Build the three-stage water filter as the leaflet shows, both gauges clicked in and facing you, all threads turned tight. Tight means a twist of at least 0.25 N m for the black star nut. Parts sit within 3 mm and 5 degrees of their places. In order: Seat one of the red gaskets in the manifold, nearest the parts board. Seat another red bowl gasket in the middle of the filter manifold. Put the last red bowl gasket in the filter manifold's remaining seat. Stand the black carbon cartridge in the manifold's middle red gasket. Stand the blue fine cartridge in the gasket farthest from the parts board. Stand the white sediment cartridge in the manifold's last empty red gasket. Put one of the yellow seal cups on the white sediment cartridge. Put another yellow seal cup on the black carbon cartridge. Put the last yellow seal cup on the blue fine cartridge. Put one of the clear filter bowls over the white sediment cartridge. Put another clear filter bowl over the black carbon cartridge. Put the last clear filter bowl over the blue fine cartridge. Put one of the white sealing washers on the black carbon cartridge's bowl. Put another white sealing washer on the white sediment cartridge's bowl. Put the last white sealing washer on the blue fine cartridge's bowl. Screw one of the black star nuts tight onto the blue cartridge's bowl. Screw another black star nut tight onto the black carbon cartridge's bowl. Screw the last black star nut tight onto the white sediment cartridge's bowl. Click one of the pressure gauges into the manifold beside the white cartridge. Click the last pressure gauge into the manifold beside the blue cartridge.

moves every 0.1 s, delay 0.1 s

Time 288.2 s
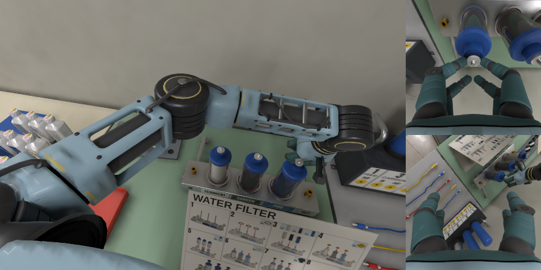C550 R634562262462588530440452564112t519434631i519566631m481566631r481434631e617533182 L572614330508593536402500520021t518519631i519482631m481489628r481509628e491555315 E525550

Lt500505500i500494500m500491502r500510502
L499499499t500503500i500497500m500491502r500510502
Lr500508502
Lm500496501r500505501
Lt500499500m500497501r500503501
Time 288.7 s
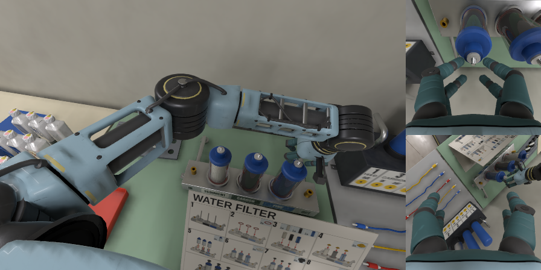C550 R634562262462588530440452564112t519434631i519566631m481566631r481434631e617533182 L572614330508593536402500520031t518524631i519477631m481479630r481520630e491555315 E525550

hold
Lr500502500
Lr500501500
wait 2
L498493500
L497484500t500506500i500494500m500494500r500506500
L495471501500499500500t500507500i500493500m500493500r500507500
L489464502500497500500
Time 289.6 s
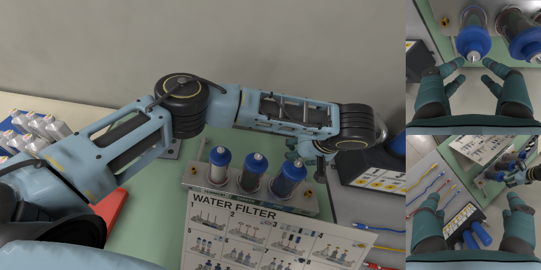C550 R634562262462588530440452564112t519434631i519566631m481566631r481434631e617533182 L572613330508593536402500520030t518523631i519477631m481477631r481523631e491554315 E525550

L471469509499491500500
L451480516497485501500e465491522
L437492522495481501500r500501500e455496525
L430498524495478501500e448499525
L428502524494477500500e445502522
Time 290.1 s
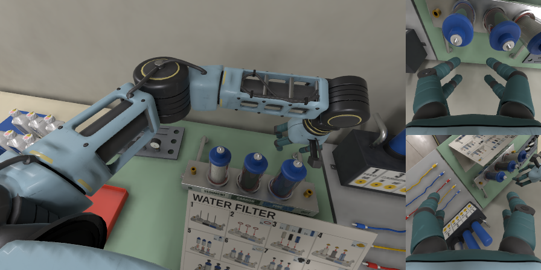C550 R634562262462588530440452564112t519434631i519566631m481566631r481434631e617533182 L562602333504594535401501510043t518530631i519470631m481470631r481529631e481550322 E525550

L427502524495477500500
L427503524494477500500
L427503524495477500500
L427503524495477500500
L427503524495477500500
